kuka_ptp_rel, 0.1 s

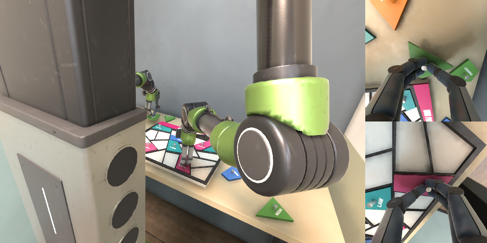R joints -43 -31 114 -6 -45 -168, 260 -59 843, -4 2 -100, -83 -56 2, 0, tips 0 -8 145, 12 7 147, -12 9 147. L joints 16 8 81 23 -55 144, 568 322 854, 0 0 -100, 97 -23 0, 1, tips 0 9 146, 12 -7 146, -12 -10 147. Torso joints 744. Base. Camera -284 -296 1267, 83 40 -40, 46 -88 8

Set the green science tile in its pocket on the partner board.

L: PTP_REL {A1 -0.01, A2 -0.08, A3 0.52, A4 -0.13, A5 -0.40, A6 0.21}
L: GRIP(0.0)
